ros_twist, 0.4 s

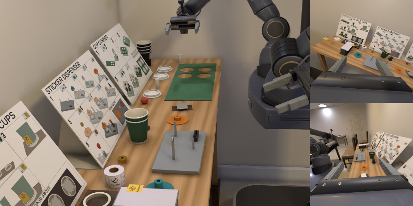R 449 -115 1075, -2 99 -15, 100 2 -3, 110. L 138 573 1060, 93 16 -34, 23 -96 17, 90. Base. Camera 237 1505 1444, 19 -90 -39, -98 -18 -7

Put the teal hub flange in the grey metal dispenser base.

right_twist: {linear: {x: 0.001, y: 0.000, z: 0.000}, angular: {x: 0.00, y: 0.00, z: 0.00}}
right_gripper: {position: 0.110}
left_twist: {linear: {x: 0.214, y: 0.023, z: -0.046}, angular: {x: -0.11, y: 0.40, z: 0.43}}
left_gripper: {position: 0.073}
cmd_vel: {linear: {x: 0.000, y: 0.000}, angular: {z: 0.000}}
